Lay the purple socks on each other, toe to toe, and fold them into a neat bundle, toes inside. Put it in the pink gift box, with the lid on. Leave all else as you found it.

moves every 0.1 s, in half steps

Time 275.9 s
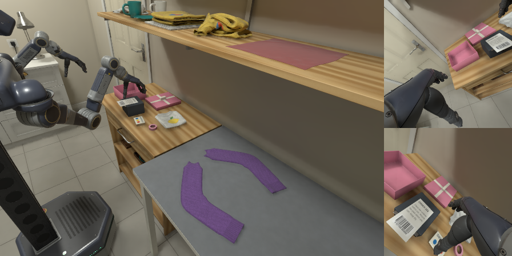C535 R419632530500600500568500573096t515488623i521606624m504606625r487607622l472604602e375641471 L324616563500600500432500427096t515512623i521394624m504394625r487393622l472396602e242609538

R500498498 L499498496
hold
R504492499502498500500
R509482505506494497500e518498499
R514472510511490494500e534496496
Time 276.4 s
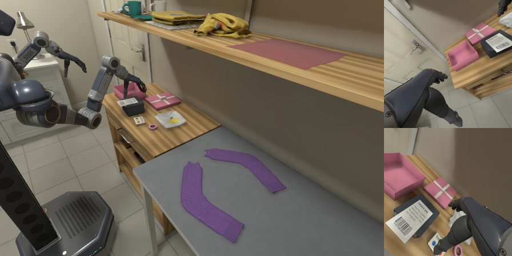C535 R420630531501600501567498574096t515488623i521606624m504606625r487607622l472604602e377640471 L324616563500600500432500427096t515512623i521394624m504394625r487393622l472396602e242609538

R520462513513486492500e544494495 L502498498
R522452513514482490500e552490494
R525448514516478487500e561488490
R524444512516474483500e572486482
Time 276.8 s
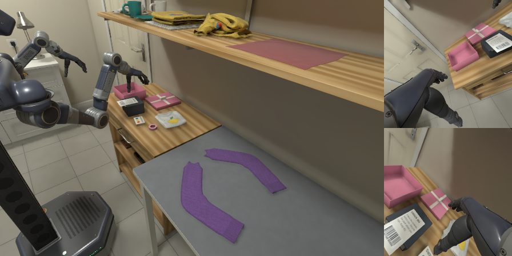C535 R425621535508599512556485582096t515488623i521606624m504606625r487607622l472604602e388638469 L324616563500600500432500427096t515512623i521394624m504394625r487393622l472396602e242609538

R524446508514472484500e579484475
R523450502511470482500e584482468
R520460497509468482500e586482458
R517472491506468485500e589480447
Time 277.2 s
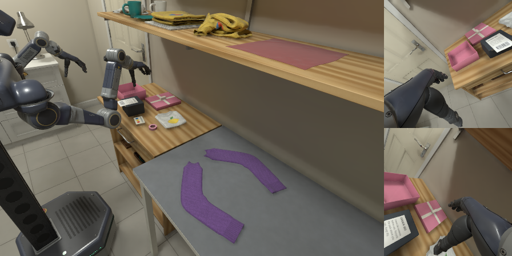C535 R430610537518596523533472590096t515488623i521606624m504606625r487607622l472604602e406634462 L324616563500600500432500427096t515512623i521394624m504394625r487393622l472396602e242609538

R514488484500468486500e585478437
R514502475496468488500e582474430
R513516469493470493500e574476421
R514530461490474500500e566476418
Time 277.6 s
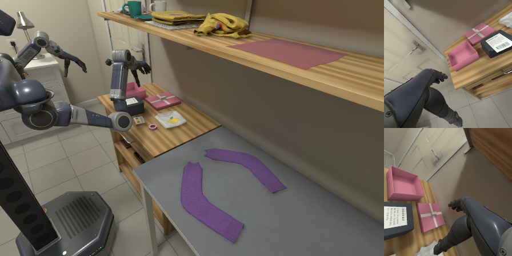C535 R433610533521595525509473596096t515488623i521606624m504606625r487607622l472604602e424629447 L324616563500600500432500427096t515512623i521394624m504394625r487393622l472396602e242609538

R513538453487476504500e557476416
R514546449485480509500e549476415
R513548445486484510500e539476417
R511546445488488512500e528482422
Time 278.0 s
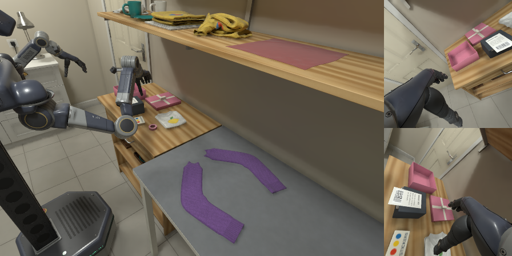C535 R436620522513598517495484599096t515488623i521606624m504606625r487607622l472604602e435624429 L324616563500600500432500427096t515512623i521394624m504394625r487393622l472396602e242609538

R510542448490490514500e521482430
R506538452490494516500e515482441
R505530459492496513500e510484452
R503522469493498509500e506488465
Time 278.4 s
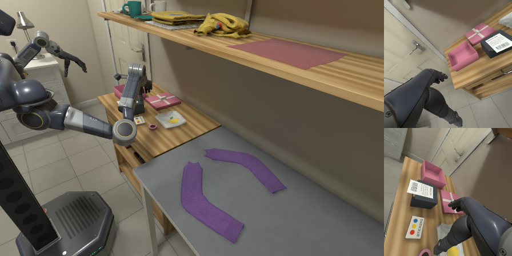C535 R437629512503599510491490599096t515488623i521606624m504606625r487607622l472604602e438620415 L324616563500600500432500427096t515512623i521394624m504394625r487393622l472396602e242609538

R502514477495498507500e503494479
R500506488e501498492
Re501498496
hold
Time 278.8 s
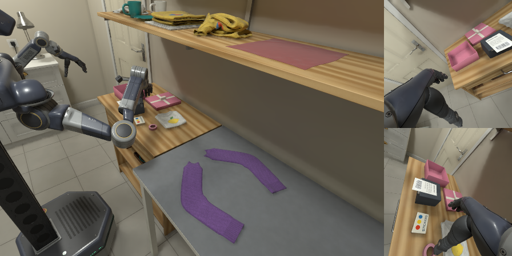C535 R438631509499600508490492599096t515488623i521606624m504606625r487607622l472604602e439619412 L324616563500600500432500427096t515512623i521394624m504394625r487393622l472396602e242609538

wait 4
R499498496
hold
hold
R500498498
hold
hold
B500497500
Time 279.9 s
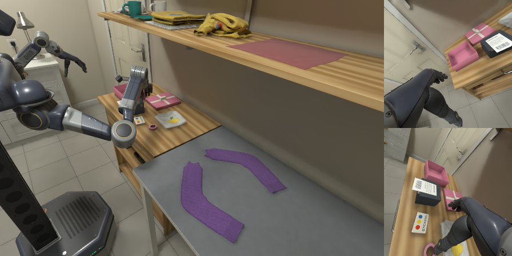C535 R438631509499600508490492599096t515488623i521606624m504606625r487607622l472604602e439619412 L324616563500600500432500427096t515512623i521394624m504394625r487393622l472396602e242609538

B500490499
B500482498
B500474497
B500467497
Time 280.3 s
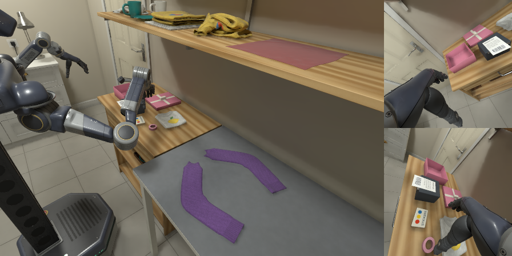C535 R443631504500600508491492599096t515488623i521606624m504606625r487607622l472604602e444619406 L329616559500600499431500427096t515512623i521394624m504394625r487393622l472396602e248609534

B500460496
B500454496
B500448495
B500443494
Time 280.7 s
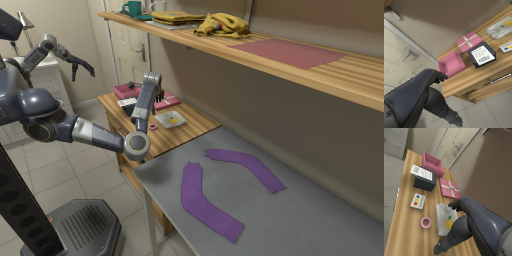C535 R458631489500600508492492599096t515488623i521606624m504606625r487607622l472604602e458619391 L345616545500600500430500428096t515512623i521394624m504394625r487393622l472396602e263609521

B500439494
B500435494
B500432494
B500430493
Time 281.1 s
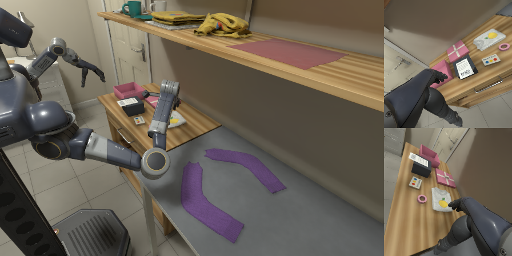C535 R480631466500600508494492600096t515488623i521606624m504606625r487607622l472604602e477619369 L368616525500600500429500430096t515512623i521394624m504394625r487393622l472396602e285609503

B500429493
B500429493
B500430493
B500431493
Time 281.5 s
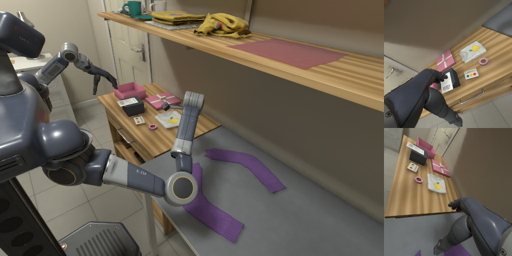C535 R503631441500600508496492600096t515488623i521606624m504606625r487607622l472604602e499619344 L393616502500600500428500431096t515512623i521394624m504394625r487393622l472396602e309609482

B500433493
B500436494
B500440494
B500445495
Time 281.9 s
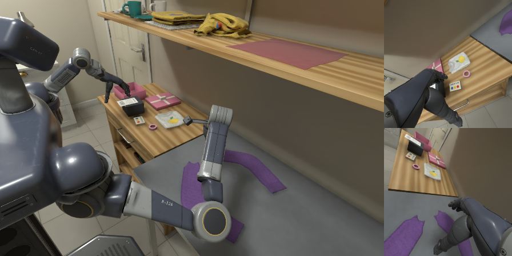C535 R524631418500600508498492600096t515488623i521606624m504606625r487607622l472604602e517619321 L415616481500600500426500432096t515512623i521394624m504394625r487393622l472396602e331609463

B500450495
B500456496
B500463496
B500470497
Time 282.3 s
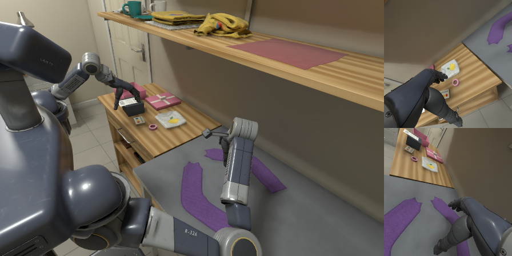C535 R538631402500600508500492600096t515488623i521606624m504606625r487607622l472604602e530619305 L430616466500600500425500433096t515512623i521394624m504394625r487393622l472396602e346609449

B500477498
B500484499
B500492499
B503494499
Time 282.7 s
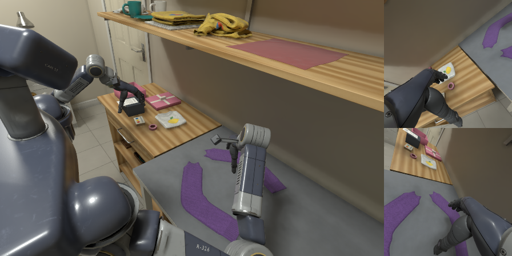C535 R544631396500600508500492600096t515488623i521606624m504606625r487607622l472604602e535619299 L436616460500600500425500434096t515512623i521394624m504394625r487393622l472396602e351609444

B509487499
B517475498
B524463496
B529455495
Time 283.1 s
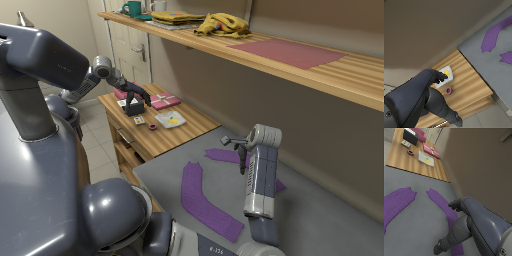C535 R554631393501600508501492600096t515488623i521606624m504606625r487607622l472604602e546619295 L446616458500600499425500434096t515512623i521394624m504394625r487393622l472396602e364609442

B532451495
B531453495
B527459496
B521468497
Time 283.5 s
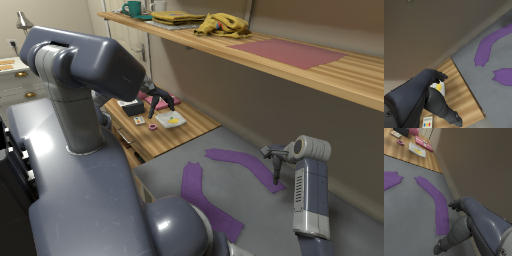C535 R580631383500600508502492600096t515488623i521606624m504606625r487607622l472604602e569619287 L474616451499600500424499435096t515512623i521394624m504394625r487393622l472396602e388609436

B513479498
B505491499
hold
hold
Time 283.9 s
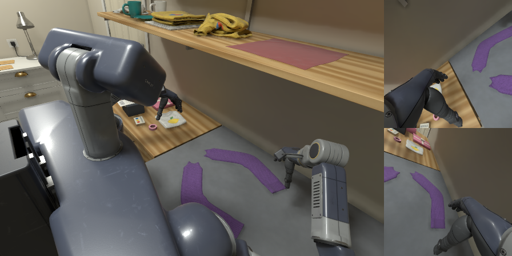C535 R586631381500600508503492600096t515488623i521606624m504606625r487607622l472604602e575619284 L480616448500600500423500436096t515512623i521394624m504394625r487393622l472396602e394609433

hold
hold
hold
hold
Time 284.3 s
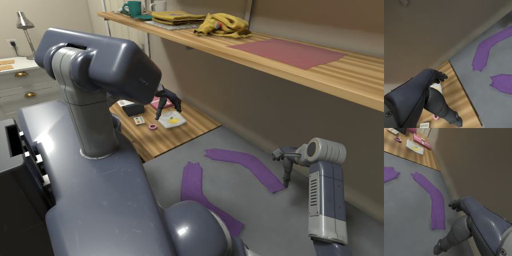C535 R586631381500600508502492600096t515488623i521606624m504606625r487607622l472604602e575619285 L479616449500600500423500436096t515512623i521394624m504394625r487393622l472396602e395609434

hold
hold
R501506504500506500500t500508501i500492501m500492500r500492500l500494503 L517512495500496500500t500492501i500508501m500508500r500508500l500506503
R502514510500510500500t500512501i500488501m500488500r500488500l500491505 L541526491502492500500t500489501i500512501m500512500r500512500l500509505
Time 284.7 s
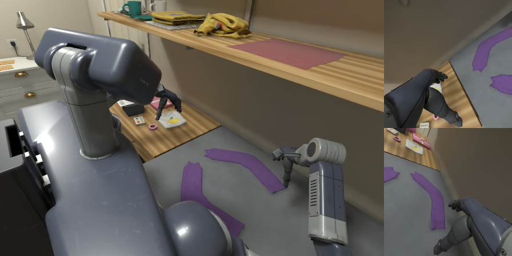C535 R585631382501600508504492600096t515490624i521604625m504605625r488605622l472603603e575619285 L480617449500600500424500435096t515511624i521396625m504395625r488395622l472397603e396609435

R504520513500514500500t500511501i500487501m500488500r500488500 L559538488502490498500t500488501i500513501m500512500r500512500
R505524515498520500500t500512500i500489500m500488500r500488500l501494503 L569544489502486498500t500488500i500511500m500512500r500512500l501506503
R503528520498524500500t500512500i500489500m500488500r500488500l501492503 L577550485502484498500t500488500i500511500m500512500r500512500l501509503
R504528522500524500500t500512500i500489500m500488500r500488500l501490502 L580552483502484498500t500487500i500511500m500512500r500512500l501510502
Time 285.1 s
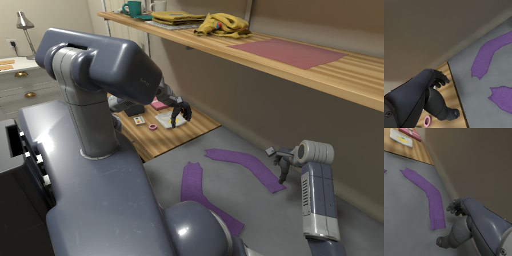C535 R587637386501600507518493598067t515505624i521587626m504588625r488588622l472593608e574621287 L495626446501600501431501428067t515495624i521413626m504412625r488412622l473407608e407610440

R506530521500524500500t500512500i500489500m500488500r500488500l500489501 L581552485504486497500t500488500i500511500m500512500r500512500l500511501e577502526
R506532523500526500500t500505500i500498500m500499500r500495500l500492500 L581552485504486497500t500495500i500502500m500501500r500505500l500507500e580502521
R504532522498526500500t501518498i500492499m500496499r500495500l500494500 L581552485504484497500t501482498i500508499m500504499r500505500l500507500
R504528522498524500500t500502500i500497500m500496500l500496500 L579552485502484498500t500498500i500503500m500504500
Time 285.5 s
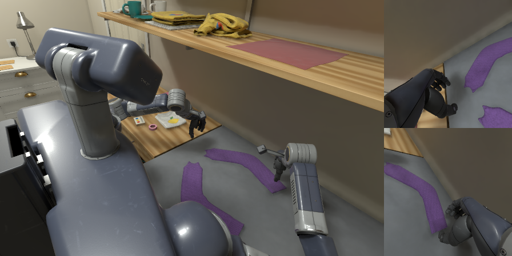C535 R588644391502600505537494593047t515517624i521579625m504581625r488578622l473581609e574623291 L513638444502600503440503420047t515482624i521421625m504420625r488421622l473419609e425611445

R505524519500520500500t500502500i500497500m500498500 L575550486502486498500t500497500i500504500m500503500l500503500
R503520516500516500500t501514496i500490498m500493499 L567544487502486498500t501484496i500511498m500508499
R502516510500514500500t500498500i500500499m500499500 L551534490502490500500t500503500i500499500m500501500
R501512506500510498500i500502500e501498508 L533522493502494500500i500497500e540502496
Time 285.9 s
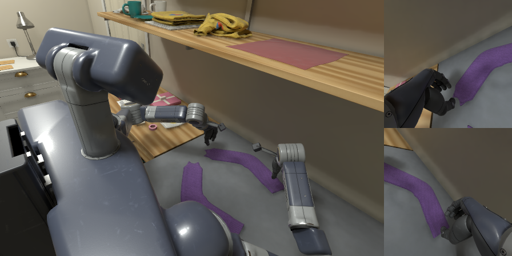C535 R589649395502600505549495587028t516529622i521570624m504574625r488576622l473578609e573624295 L528648441502600504448504415026t516470622i521431624m504427625r488424622l473422609e441615445

R498506502 L515510495502496498500t499512502i500494501e520496499
R498500500500502500500 Le506498499
hold
hold
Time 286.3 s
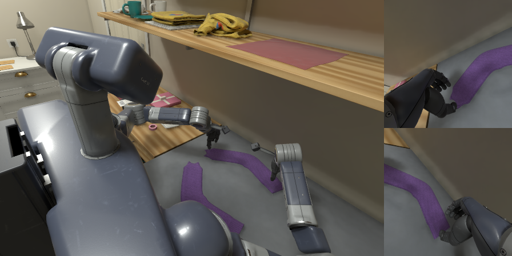C535 R589650395502600504551495586041t515519624i521575625m504576625r488576622l473578609e573624295 L530650441503600504449505414042t515482624i521425625m504425625r488424622l473422609e443614445

hold
hold
hold
L498496498
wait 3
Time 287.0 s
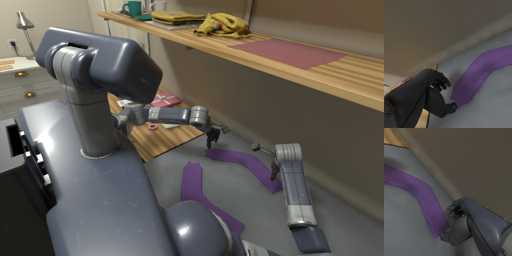C535 R589650395502600504551495586041t515519624i521575625m504576625r488576622l473578609e573624295 L530649441503600504449505414042t515482624i521425625m504425625r488424622l473422609e443614445

R500522498 L500524498
R500546498 L500548498
R500552498 L500552498
R500546498 L500544498
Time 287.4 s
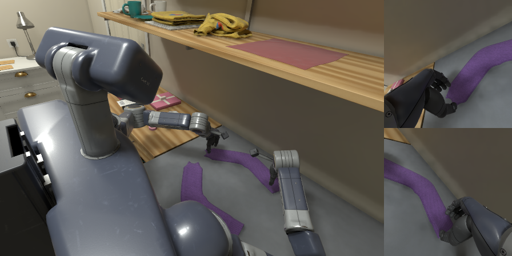C535 R589657395502600504551495586041t515519624i521575625m504576625r488576622l473578609e572628294 L530657441503600504449505414042t515482624i521425625m504425625r488424622l473422609e442619444

R498538498 L498538498e497514496
R498530498 L498532498
R500528498 L500528500
R500526498e496506499 L500526498
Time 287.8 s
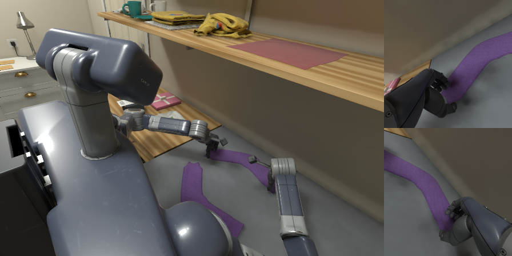C535 R589665395502600504551495586041t515519624i521575625m504576625r488576622l473578609e570632293 L530665441503600504449505414042t515482624i521425625m504425625r488424622l473422609e441622443

R498516498 L498516498
R498504498
hold
L500498498
hold
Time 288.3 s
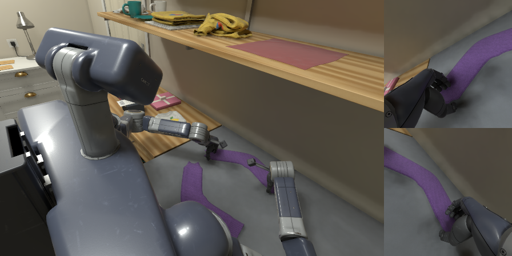C535 R589667395502600504551495586041t515519624i521575625m504576625r488576622l473578609e569633293 L530667441503600504449505414042t515482624i521425625m504425625r488424622l473422609e441623442

R500502500 L500502498
R500506500 L498504498
R498508498 L498504498
R498510498 L500504500
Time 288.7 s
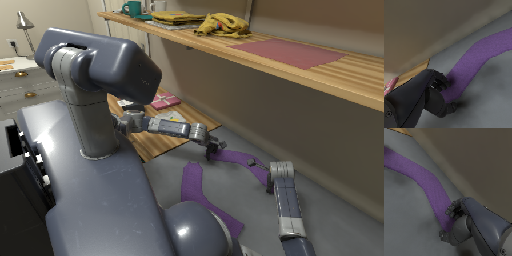C535 R589668395502600505551495586041t515519624i521575625m504576625r488576622l473578609e569633293 L530668441503600504449505414042t515481624i521425625m504425625r488424622l473422609e441623442

L500506500
hold
Rt500499501
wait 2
R500510502t500504500i500496500m500495500r500495500l500495500 L500506502t500494500i500505500m500505500r500505500l500505500
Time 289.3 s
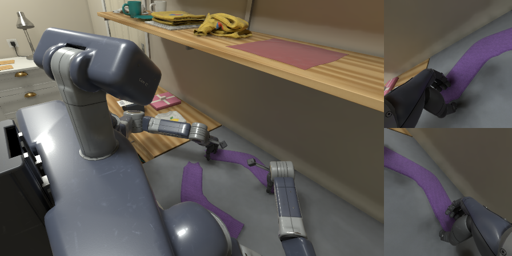C535 R589668395502600504551495586041t515519624i521575625m504576625r488576622l473578609e569633293 L530668441503600504449505414042t515482624i521425625m504425625r488424622l473422609e441624442

R503510504t500505500 L501506504
R503510504i500496500m500495500r500495500l500495500 L503506506t500494500i500505500m500505500r500505500l500505500
R503510506i500496500m500495500r500495500l500495500 L503508508t500494500i500505500m500505500r500505500l500505500
R505512505i500496500m500495500r500495500l500495500 L503508508t500494500i500505500m500505500r500505500l500505500
